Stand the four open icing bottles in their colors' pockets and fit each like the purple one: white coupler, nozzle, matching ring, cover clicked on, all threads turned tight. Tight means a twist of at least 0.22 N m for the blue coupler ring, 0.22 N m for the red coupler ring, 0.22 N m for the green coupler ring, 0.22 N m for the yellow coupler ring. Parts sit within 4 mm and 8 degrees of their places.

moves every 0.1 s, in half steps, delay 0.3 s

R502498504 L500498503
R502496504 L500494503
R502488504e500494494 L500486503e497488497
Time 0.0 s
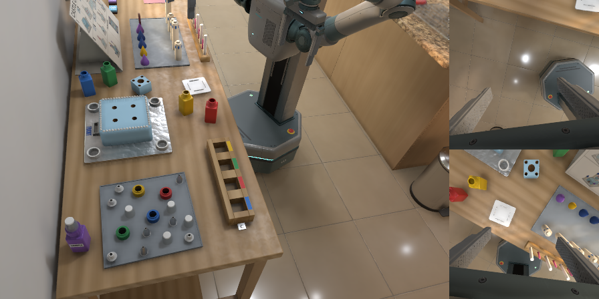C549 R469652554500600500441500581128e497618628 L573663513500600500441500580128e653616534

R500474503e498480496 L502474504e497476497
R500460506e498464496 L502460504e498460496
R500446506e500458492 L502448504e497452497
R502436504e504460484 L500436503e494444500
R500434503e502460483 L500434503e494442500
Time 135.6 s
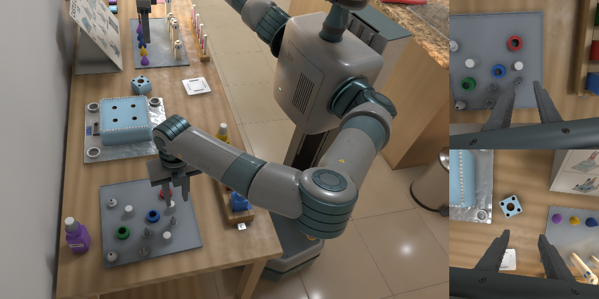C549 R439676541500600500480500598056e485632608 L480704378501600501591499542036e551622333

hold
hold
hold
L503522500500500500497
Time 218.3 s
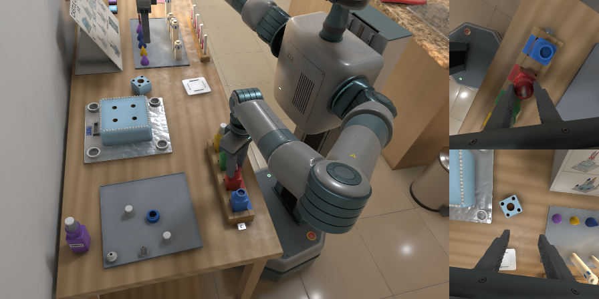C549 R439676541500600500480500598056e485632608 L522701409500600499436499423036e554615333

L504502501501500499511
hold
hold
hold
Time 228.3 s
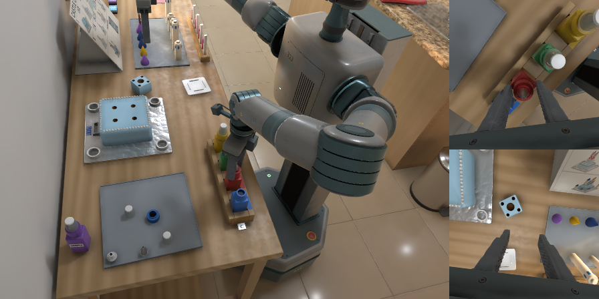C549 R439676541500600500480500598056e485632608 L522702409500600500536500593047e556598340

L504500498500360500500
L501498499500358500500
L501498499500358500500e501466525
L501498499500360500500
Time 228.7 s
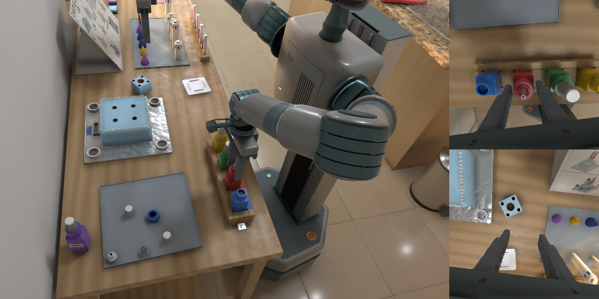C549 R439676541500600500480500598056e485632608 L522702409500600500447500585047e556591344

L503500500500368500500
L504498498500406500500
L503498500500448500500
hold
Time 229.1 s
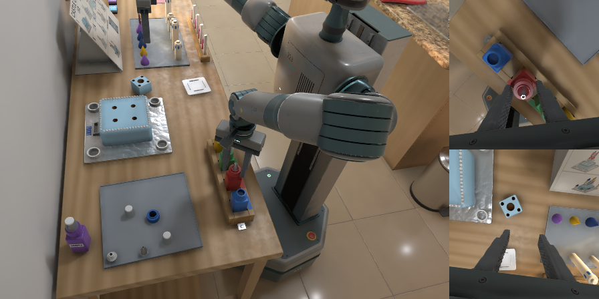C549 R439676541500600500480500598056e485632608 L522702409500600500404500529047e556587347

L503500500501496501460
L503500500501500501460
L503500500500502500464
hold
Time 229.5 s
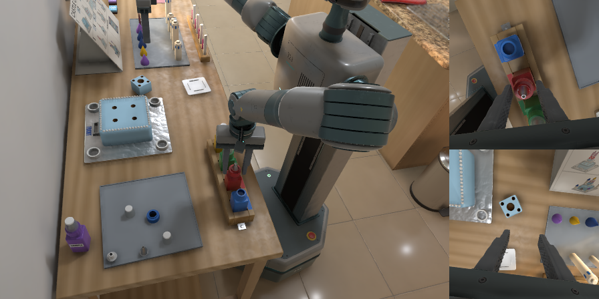C549 R439676541500600500480500598056e485632608 L522702409501600500400501496036e557584350

L503500500500508500500
L503500500500546500500e498510490
L503500500501590501500
L503500500500622500500
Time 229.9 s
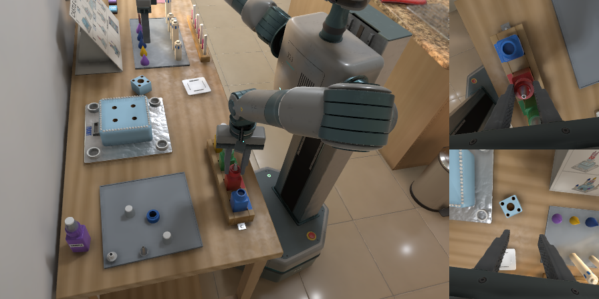C549 R439676541500600500480500598056e485632608 L522702409500600500400500497036e557584350

L503500500500636500500e496536472
L503500500501640499500
L503500500503640500500e499536475
L501500501503640500500
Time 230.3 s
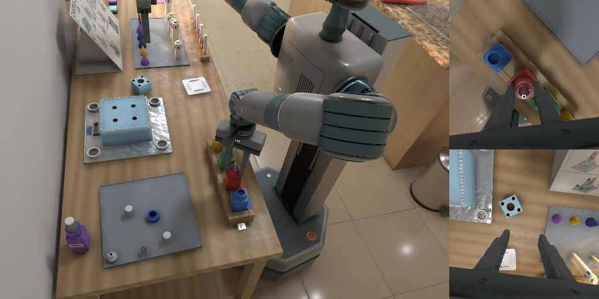C549 R439676541500600500480500598056e485632608 L522702409500600499416501555036e556589346

L501500501503640500500
L501500501501640501500e498536479
L501500501501640501500
L501500501501642501500
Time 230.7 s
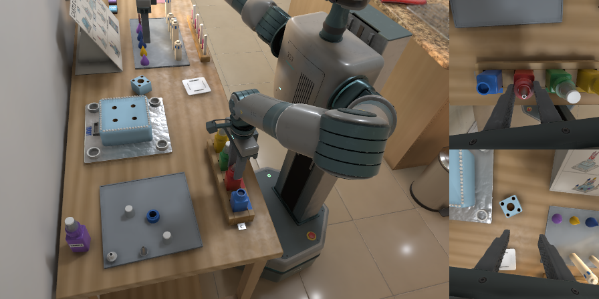C549 R439676541500600500480500598056e485632608 L522702409500600499473501596036e556593343

L500500503503642500500e499532483
L500500503503642500500
L500500503503640500500
L503500503503640500500e499532483
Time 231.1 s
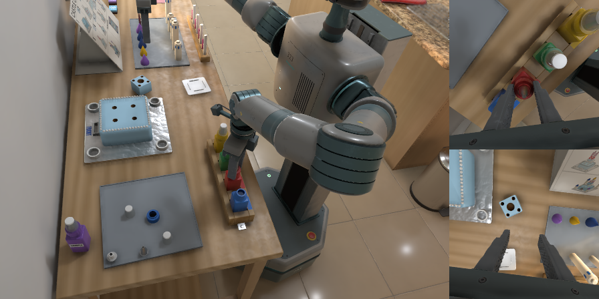C549 R439676541500600500480500598056e485632608 L522702408500600499552501585036e556598340

L503502503503640500500
L503502503503640500500e501528484
L503502503503640500500
L503502503503640500500e501528484
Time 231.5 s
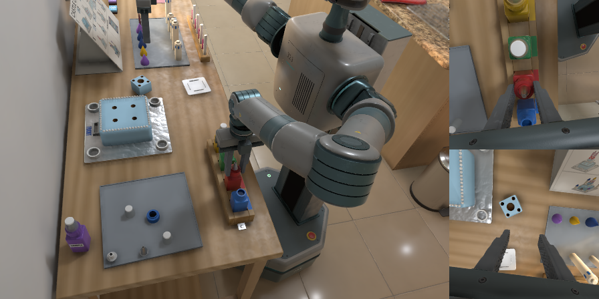C549 R439676541500600500480500598056e485632608 L522702409501600499598500520036e555603338

L503502503503642500500
L503502503503642500500e499528486
L503502503503642500500
L503502503503640500500e501526487
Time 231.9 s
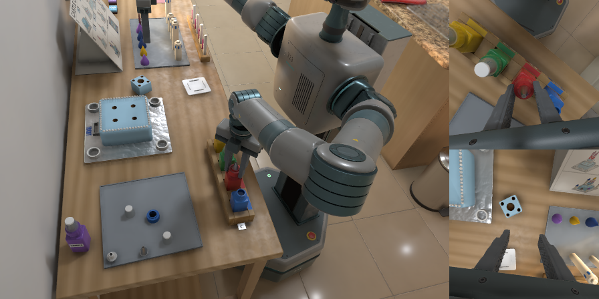C549 R439676541500600500480500598056e485632608 L522702409501600499581499442036e555607336

L504502501503640500500
L504502501503640500500e502526489
L504500501503640500500
L504500501504640498500
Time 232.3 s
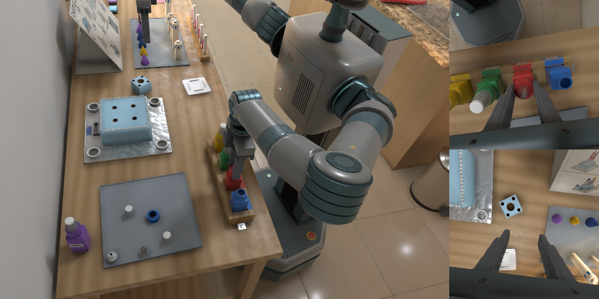C549 R439676541500600500480500598056e485632608 L522702409500600499512499401036e554611335

L503500500503634497500e501524490
L501500501501596499500
hold
L504500501501518501500
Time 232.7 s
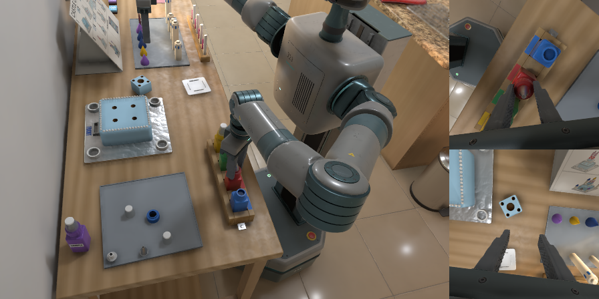C549 R439676541500600500480500598056e485632608 L522703409500600499429499430036e554616333

hold
hold
hold
L504500501501500499511
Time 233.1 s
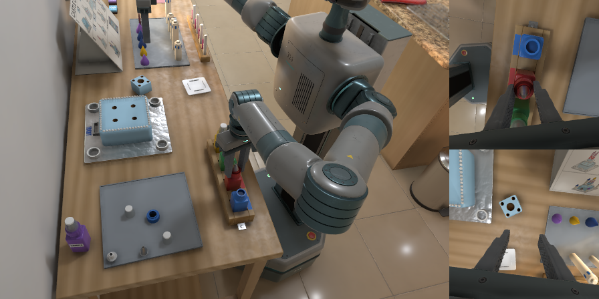C549 R439676541500600500480500598056e485632608 L522703409500600499415499448036e554616333

hold
hold
hold
L501498499501476501500
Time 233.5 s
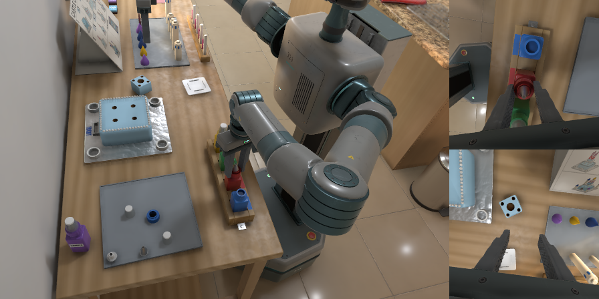C549 R439676541500600500480500598056e485632608 L522703409500600499415500448047e554616333

L501498499501434501500
L501498499500396500500e502486504
L503498500500376500500
L503500500500370500500
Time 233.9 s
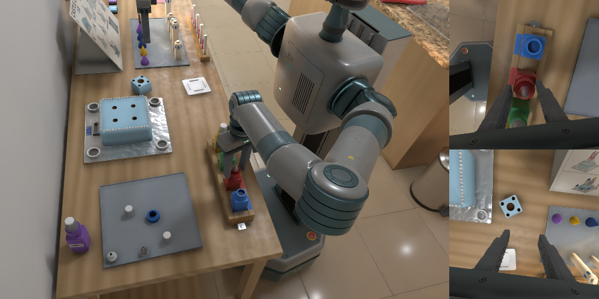C549 R439676541500600500480500598056e485632608 L522703409500600500419500442047e554616333

L503498500500366500500e502480507
L501498499500366500500
L501498499500366500500
L503500500499366501500e499476510
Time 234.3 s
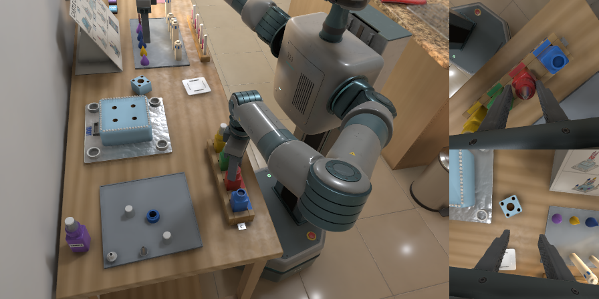C549 R439676541500600500480500598056e485632608 L522703409500600500485500401047e555613333

L504500498499366501500
L503498500500366500500
L503498500500366500500e502480507
L501498499500366500500
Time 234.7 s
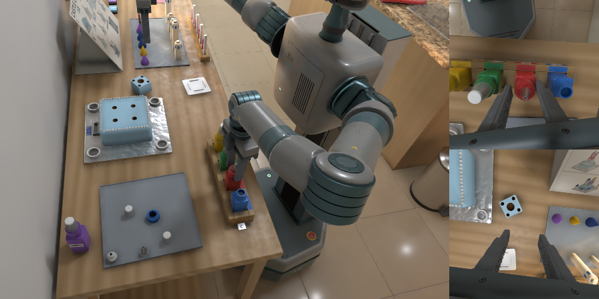C549 R439676541500600500480500598056e485632608 L522703409500600500560500420047e555609335

L503500500500366500500e500476511
L503498500500366500500
L503498500500366500500
L504498498500366500500e500476511
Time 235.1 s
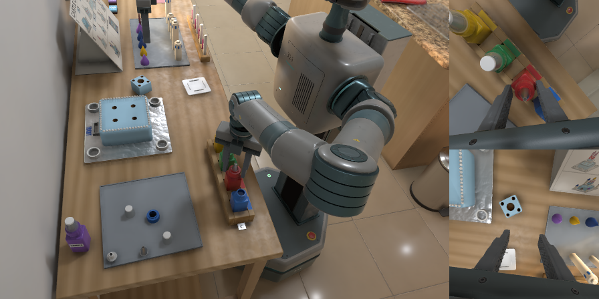C549 R439676541500600500480500598056e485632608 L522703409500600500597500476047e555607336

L503498497500366500500
L503498500500366500500
L503500500500366500500e499474516
L503500500500366500500
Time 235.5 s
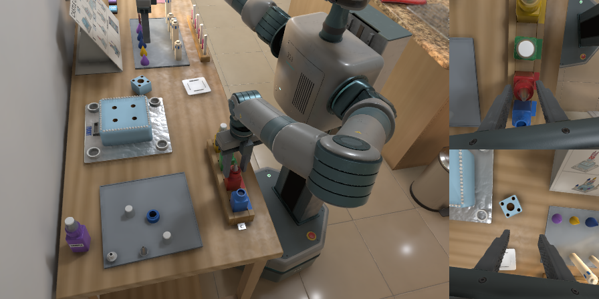C549 R439676541500600500480500598056e485632608 L522703409500600500586500552047e556603338

L503500500500366500500
L501498499500366500500e501474517
L501498499500366500500
L501498499500390500500
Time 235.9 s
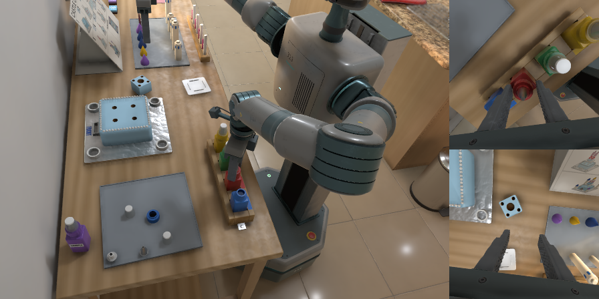C549 R439676541500600500480500598056e485632608 L522703409500600500524500597047e556598340

L503498500500432500500
L503498500500470500500
hold
L504500498500498500460
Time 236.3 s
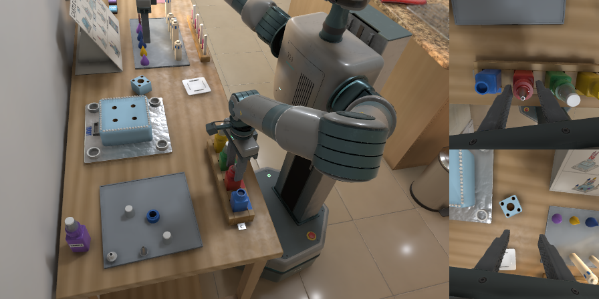C549 R439676541500600500480500598056e485632608 L522703409500600500454500589047e556594343

L504500498500500500460
L503500500501500501464
hold
L503500500500524500500
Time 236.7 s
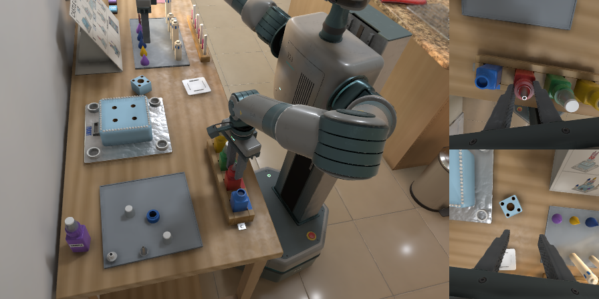C549 R439676541500600500480500598056e485632608 L522703409500600500447500585036e556593343

L503500500500568500500e495512493
L503500500500606500500
L503500500500628500500
L501498501500634500500e496530483
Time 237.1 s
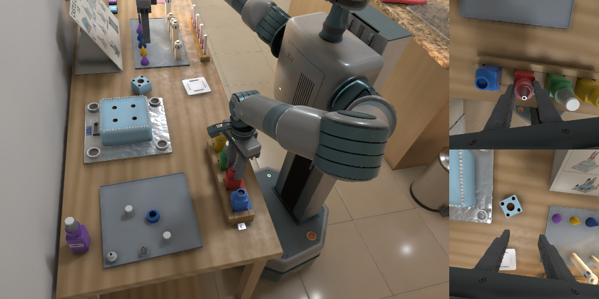C549 R439676541500600500480500598056e485632608 L522703409500600500453500588036e556593343

L501498501501638501500
L501498501501638501500e501530482
L501498501501638501500
L501498501503638500500e501526484
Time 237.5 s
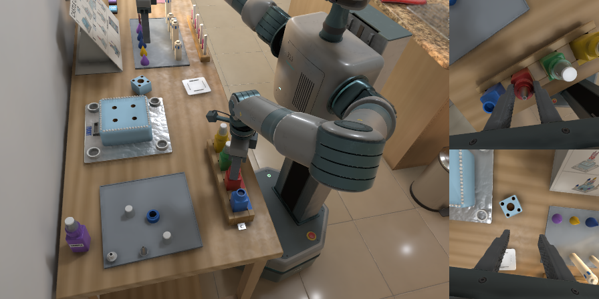C549 R439676541500600500480500598056e485632608 L522703409501600499533501594036e555598340

L501498501503638500500
L500498503503636500500
L502498504503636500500e499526486
L503498503503636500500
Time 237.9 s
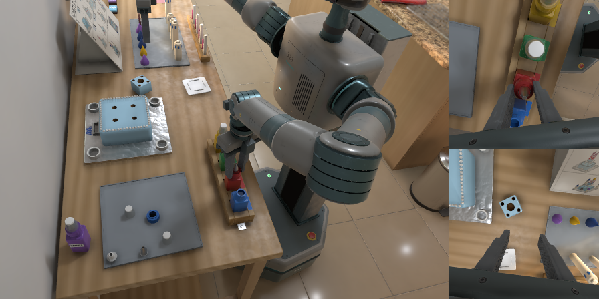C549 R439676541500600500480500598056e485632608 L522703408501600499591500541036e555602338

L501498501504638501500
L503498503503640500500e501524487
L503498500501640501500
L501498501501640501500
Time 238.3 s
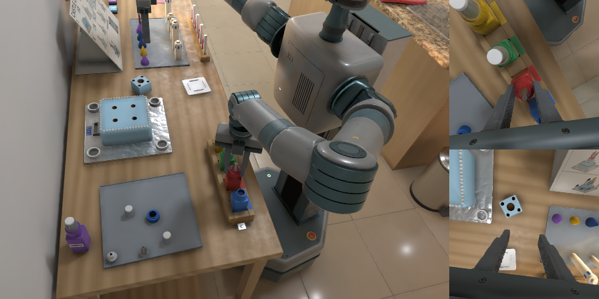C549 R439676541500600500480500598056e485632608 L522703409501600499597499475037e555606337

L500498500501640501500e498524490
L500498500501640501500
L499500501501638501500
L500500503501614501500e498520493
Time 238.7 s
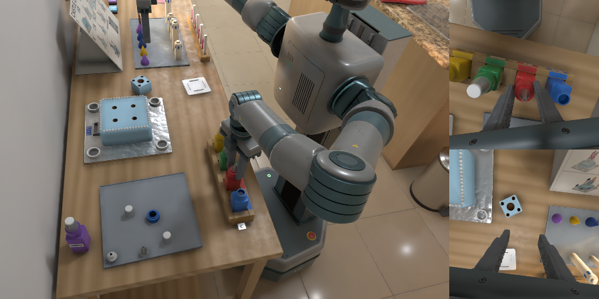C549 R439676541500600500480500598056e485632608 L523703409501600500548499412037e555610335

L500500503503572503500
L502498504503534503500
hold
hold
